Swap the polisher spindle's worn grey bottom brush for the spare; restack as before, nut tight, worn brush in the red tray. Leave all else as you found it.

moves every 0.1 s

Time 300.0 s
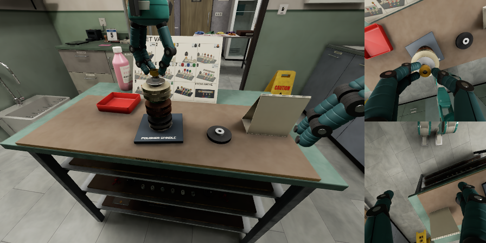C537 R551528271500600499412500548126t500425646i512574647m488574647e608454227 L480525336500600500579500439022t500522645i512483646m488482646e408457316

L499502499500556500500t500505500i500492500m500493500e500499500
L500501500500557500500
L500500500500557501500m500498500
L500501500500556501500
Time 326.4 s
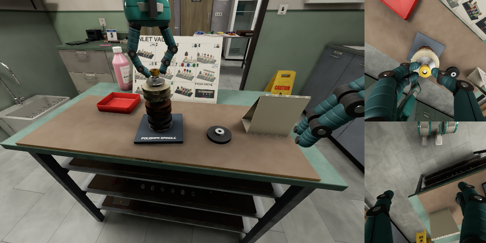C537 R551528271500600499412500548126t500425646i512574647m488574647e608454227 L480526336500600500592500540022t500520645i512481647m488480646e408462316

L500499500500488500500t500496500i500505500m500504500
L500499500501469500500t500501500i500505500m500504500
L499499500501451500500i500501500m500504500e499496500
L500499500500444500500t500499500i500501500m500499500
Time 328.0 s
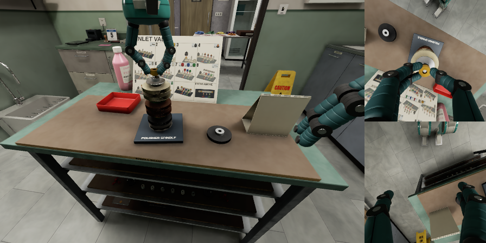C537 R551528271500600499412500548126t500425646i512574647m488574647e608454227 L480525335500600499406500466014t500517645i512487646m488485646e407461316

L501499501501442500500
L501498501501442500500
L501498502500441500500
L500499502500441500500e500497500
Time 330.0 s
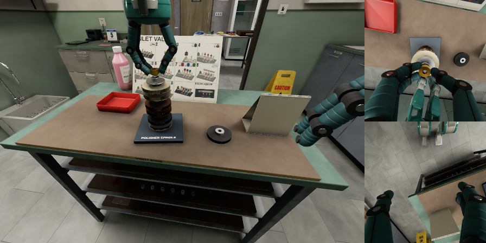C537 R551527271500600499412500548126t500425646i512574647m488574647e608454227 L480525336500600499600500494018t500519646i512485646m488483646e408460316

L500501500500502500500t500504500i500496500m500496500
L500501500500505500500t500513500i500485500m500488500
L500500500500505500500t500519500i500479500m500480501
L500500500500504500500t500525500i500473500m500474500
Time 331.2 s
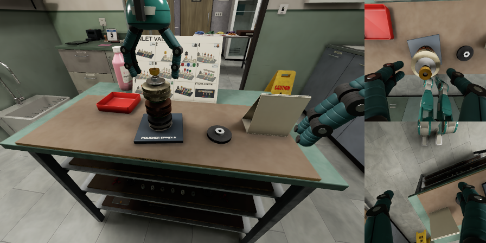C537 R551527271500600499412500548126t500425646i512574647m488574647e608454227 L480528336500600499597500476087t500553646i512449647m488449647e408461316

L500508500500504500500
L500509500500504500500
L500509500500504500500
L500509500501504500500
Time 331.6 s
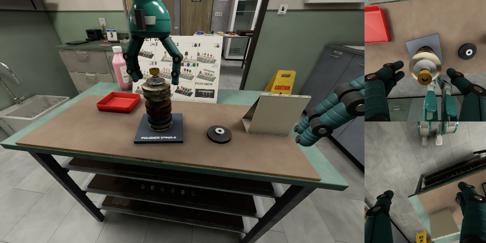C537 R551527271500600499412500548126t500425646i512574647m488574647e608454227 L480531336500600499595500470087t500553646i512449647m488449647e408463317

L500509500501504500500e500500500
L500508500500504500500
L500505500
L500503500500501500500
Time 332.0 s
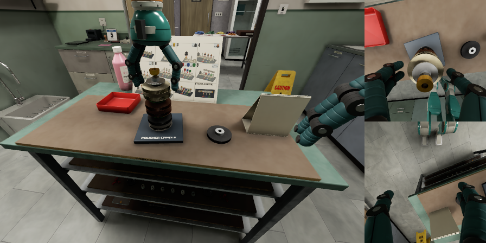C537 R551527271500600500412500548126t500425646i512574647m488574647e608454227 L480535336500600500594500465087t500553646i512449647m488449647e408464317

hold
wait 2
Lt500491500i500508500m500509500
Lt500487500i500512500m500512500
Lm500512500
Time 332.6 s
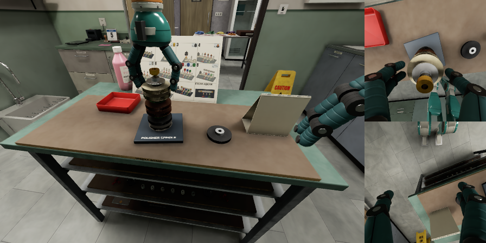C537 R551527271500600499412500548126t500425646i512574647m488574647e608454227 L480535336500600500594500465075t500547646i512454647m488455647e408464317

Li500511500m500510500
Lt500508500i500500499m500499500
Lt500499500i500505500m500506500
L500501500t500488499i500510499m500511499
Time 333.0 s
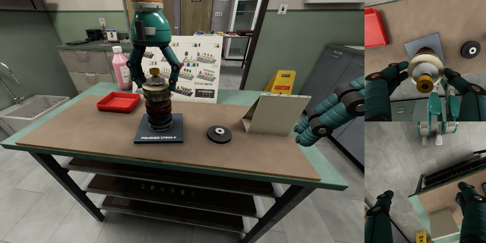C537 R551527271500600499412500548126t500425646i512574647m488574647e608454227 L480535336500600500594500465071t500547646i512459646m488459647e408464317

Lt500479497i500517498m500518498
hold
Lt500477496i500520497m500521497
Li500520496m500521496
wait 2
L500497500
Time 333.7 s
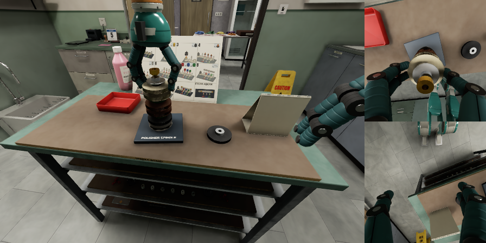C537 R551527271500600499412500548126t500425646i512574647m488574647e608454227 L480535336500600500594500465065t500543646i512462647m488461647e408464317

L500495500
L500493500
L500493500
hold
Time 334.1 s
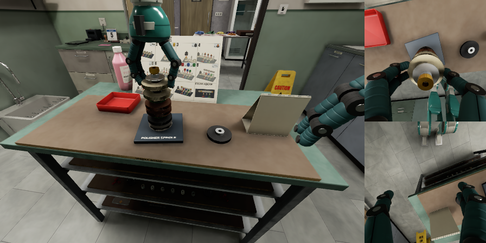C537 R551527271500600499412500548126t500425646i512574647m488574647e608454227 L480533336500600500594500465065t500543646i512462647m488461647e408463317

L500498500
hold
hold
L500489500
L500478500
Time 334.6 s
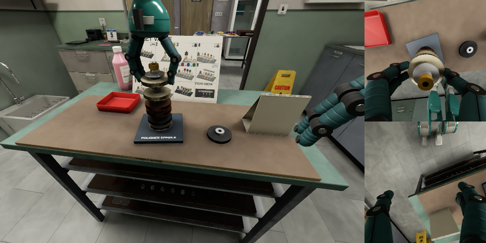C537 R551527271500600499412500548126t500425646i512574647m488574647e608454227 L480529336500600500594500465065t500543646i512462646m488461647e408462316

L500473500
L500471499
L499472500
L496475500
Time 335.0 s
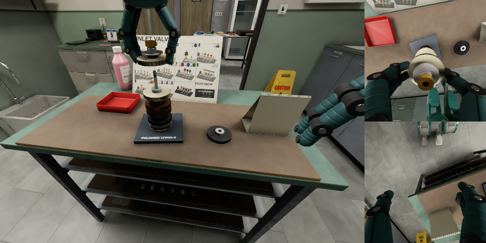C537 R551527271500600499412500548126t500425646i512574647m488574647e608454227 L479517336500600500594500465065t500544646i512462646m488462647e407457316

L488483501
L479491503
L468505504
L461517505
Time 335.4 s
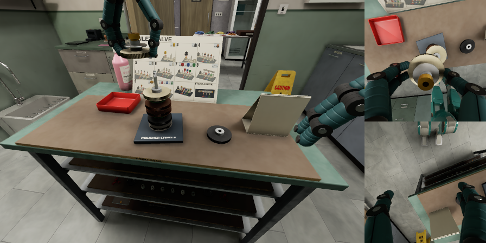C537 R551527271500600499412500548126t500425646i512574647m488574647e608454227 L468516337500600500594500465065t500544646i512462646m488462647e399454312

L461528505
L464535504
L467540504e480503487
L470541504
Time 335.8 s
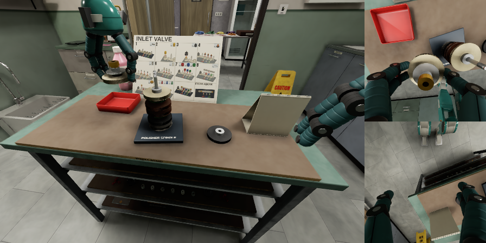C537 R551527271500600500412500548126t500425646i512574647m488574647e608454227 L453532339500600500594500465065t500544646i512462646m488462647e389456306

L474543504500500500500
L476546503
L480547503
L484545503
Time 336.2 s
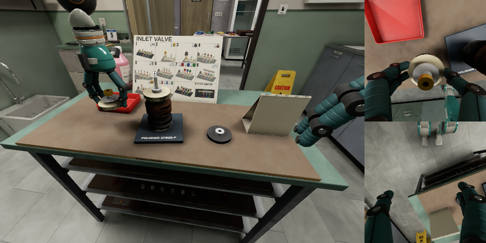C537 R551528271500600499412500548126t500425646i512574647m488574647e608454227 L443553341500600500594500465065t500544646i512462646m488462647e386461304

L489541501
L494533501
L498526501
L500520500e506508504
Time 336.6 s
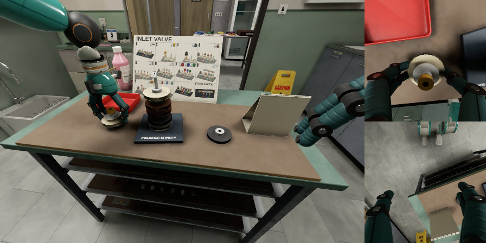C537 R551527271500600499412500548126t500425646i512574647m488574647e608454227 L441567341500600500594500465065t500544646i512462646m488462647e387469305

L500510500
L500502500
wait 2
Lt500479497i500517497m500519497
L500500500t500482498i500515498m500516498
L500501500t500485498i500513498m500515498
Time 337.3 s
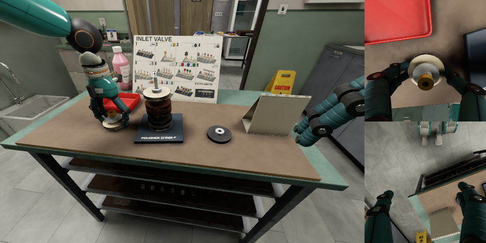C537 R551528271500600499412500548126t500425646i512574647m488574647e608454227 L441569341500600500594500465065t500544646i512462646m488462647e388470306

Lt500486498i500512498m500513498
L500501500t500487498
L500502500t500487499i500510499m500512499
L500502500t500488499m500511499
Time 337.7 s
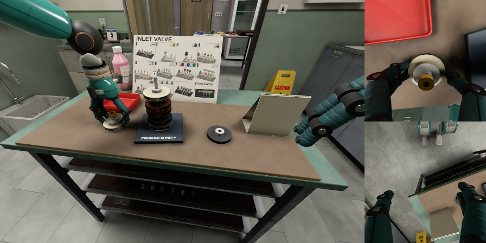C537 R551528271500600499412500548126t500425646i512574647m488574647e608454227 L441570341500600500594500465065t500545646i512463646m488462647e388470306

L500501500i500509499m500510499
L500501500
L500502500t500489499
hold
L500502499
Li500508499m500509499
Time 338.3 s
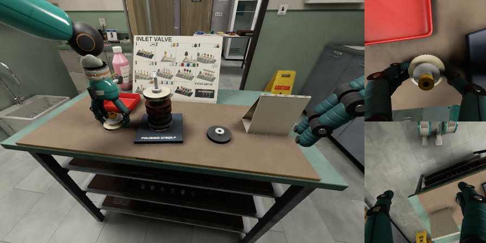C537 R551528271500600499412500548126t500425646i512574647m488574647e608454227 L441570341500600500594500465066t500545645i512462646m488462647e388471306

hold
hold
L500500500500500500500
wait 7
L500501500t500492499i500506499m500507499
L500502500t500498500i500502500m500502500
L500502499500499500500t500501500i500499500m500499500
L500500499t500502500i500497500m500497500
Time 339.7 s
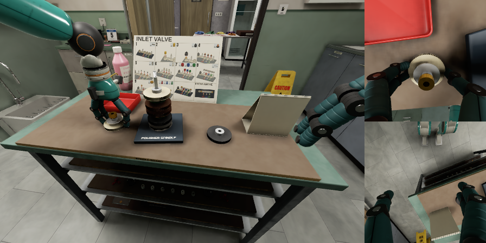C537 R551528271500600500412500548126t500425646i512574647m488574647e608454227 L441570341500600500594500466067t500546645i512462647m488461647e388471306

L499492499t500503500i500496500m500496500
L499482500501502499500t500504500i500494500m500494500
L501472498509505495500t500509500i500488500m500489500
L503469494516508491500t500505500m500490500
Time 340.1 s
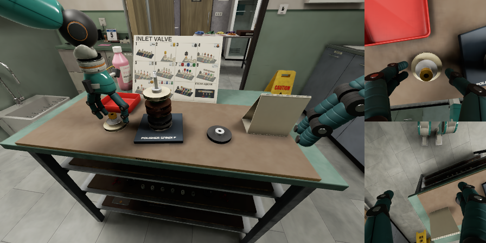C537 R551527271500600499412500548126t500425646i512574647m488574647e608454227 L441563341503600506593499463078t500551645i512456647m488455647e384466303

L507471486522510488500t500502500
L513477479524511487500
L519487477522511488500
L521496478520511489500e486509485
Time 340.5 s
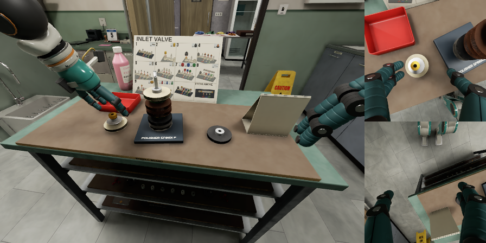C537 R551528271500600500412500548126t500425646i512574647m488574647e608454227 L447553334524590536585498448087t500553645i512449647m488449647e374457293

L520501480519510490500e487521487
L519504483517509491500e487530487
L519506487515508491500e487539484
L516507489514507492500e488543480
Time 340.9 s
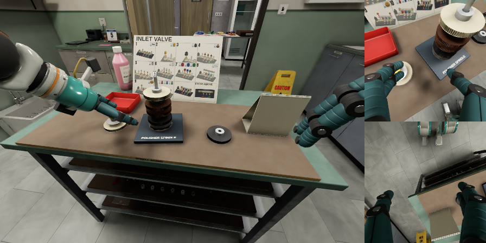C537 R551528271500600499412500548126t500425646i512574647m488574647e608454227 L456554326542574552578500437087t500553645i512449647m488448647e369469287

L518508490515507492500e489548476
L525512493518509489500e492566464
L531513499522511488500e497578451
L529513508520509490500e508573454
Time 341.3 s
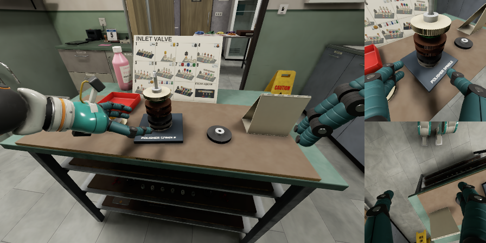C537 R551527271500600499412500548126t500425646i512574647m488574647e608454227 L466557324559550563570507429087t500553645i512449647m488448647e365496272

L527510517514506493500e517558468
L524507521507504496500e520539488
L521504520e519524502
L515502514e514513506
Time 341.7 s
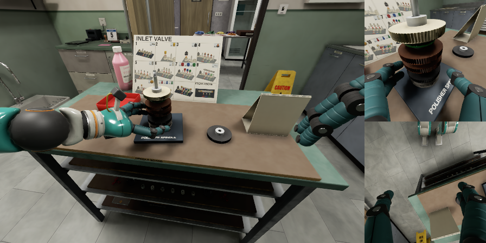C537 R551527271500600499412500548126t500425646i512574647m488574647e608454227 L477560332566537565566512426087t500553645i512449647m488448647e373515265

L509501508e509507504
Le504503502
hold
hold
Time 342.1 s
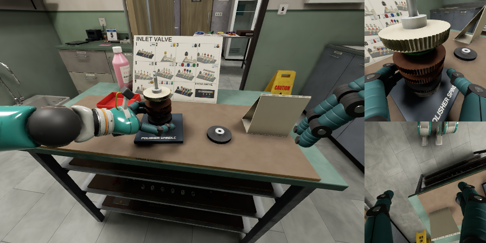C537 R551528271500600499412500548126t500425646i512574647m488574647e608454227 L479560334566537565566512426087t500553645i512449647m488448647e376517266

hold
Lt500483500i500494500m500512500
hold
Lt500485500i500494500m500512500
Lt500488500i500496500m500512499
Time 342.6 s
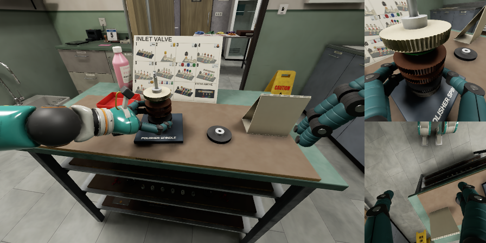C537 R551528271500600499412500548126t500425646i512574647m488574647e608454227 L479560334566537565566512426073t500540646i512443647m488455647e376517266

Lt500487499
hold
Lm500512499
hold
Lm500514500
hold
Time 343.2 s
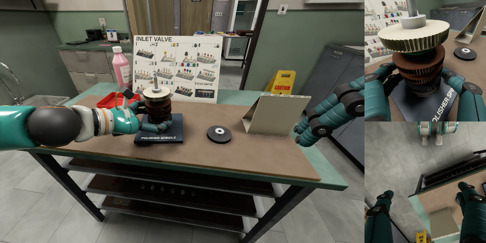C537 R551528271500600499412500548126t500425646i512574647m488574647e608454227 L479560334566537565566512426073t500537646i512441647m488454646e376517266

hold
L500492500
L501483500e496495502
L501474500e494490505
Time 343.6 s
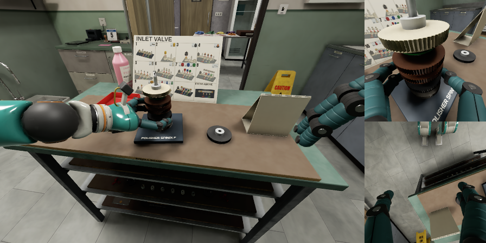C537 R551527271500600499412500548126t500425646i512574647m488574647e608454227 L479557334566537565566512426073t500537646i512441647m488454647e375515267

L501470499e493484511
L501468500e492480514
L500469500e493479514
L500468500e494478513
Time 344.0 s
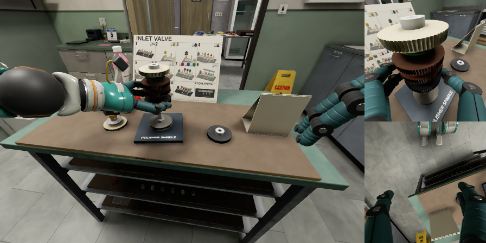C537 R551527271500600499412500548126t500425646i512574647m488574647e608454227 L479543334566538565566512426072t500537646i512441647m488454647e371507272

L500468500e495482509
L500469500e496487505
L500470500e496484508
L500469500e497479511
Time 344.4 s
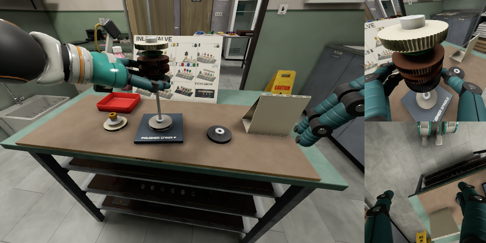C537 R551527271500600499412500548126t500425646i512574647m488574647e608454227 L479529334566538565566512426072t500537646i512441647m488454647e369500276

L500469500e497477511
L501471500e498477511
L502473499e499479511
L506478497e502487511
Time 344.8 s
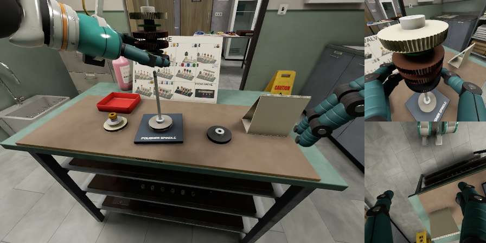C537 R551528271500600499412500548126t500425646i512574647m488574647e608454227 L480517334566537565566512426072t500537646i512441647m488454647e368490281

L512485495501501500500e507496512
L520492492501502500500e514509514
L526499489500502500500
L533507488500503500500
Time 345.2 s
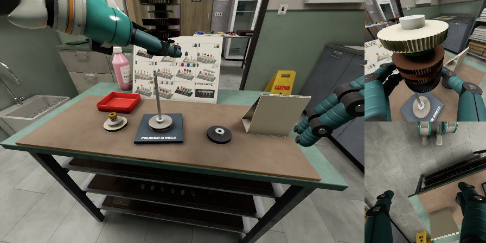C537 R551528271500600499412500548126t500425646i512574647m488574647e608454227 L488513330568537564564512424072t500537646i512441647m488454647e374493287

L537513488500503500500
L537519488500503500500e535537510
L536523489500503500500e534533506
L534527492500503500500
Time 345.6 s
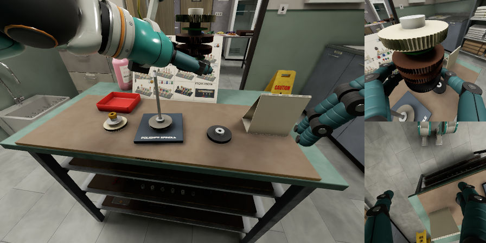C537 R551527271500600499412500548126t500425646i512574647m488574647e608454227 L504520325570537561561512422072t500537646i512441647m488454647e389510291

L532529495500503500500
L529533497500504500500
L527534499500504500500e521519495
L523537502500503500500e518516494
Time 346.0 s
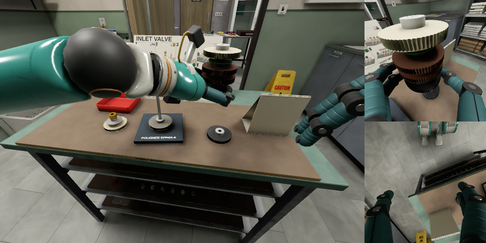C537 R551527271500600499412500548126t500425646i512574647m488574647e608454227 L518535323573537557557513419072t500537646i512441647m488454647e400521289

L519538504500503500500e515514493
L513539505500503500500e511513491
L508537505500503500500e508511491
L504532504e505509491
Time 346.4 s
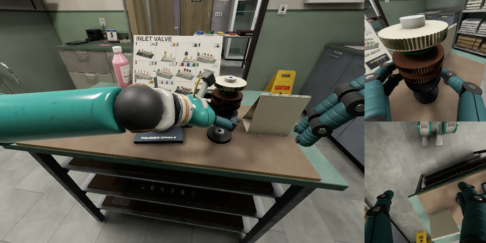C537 R551527271500600499412500548126t500425646i512574647m488574647e608454227 L525552325576537554553513416072t500537646i512441647m488454647e406527285

L501525502
L500521500
L500516500
L500508500
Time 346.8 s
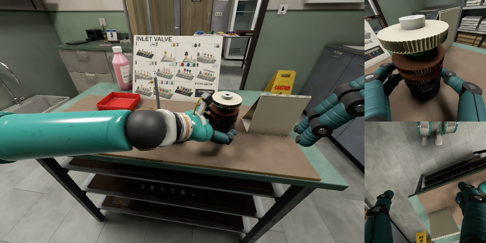C537 R551528271500600499412500548126t500425646i512574647m488574647e608454227 L525561326576537553553513416072t500537646i512441647m488454647e407531281

hold
hold
L499500500
L499502500
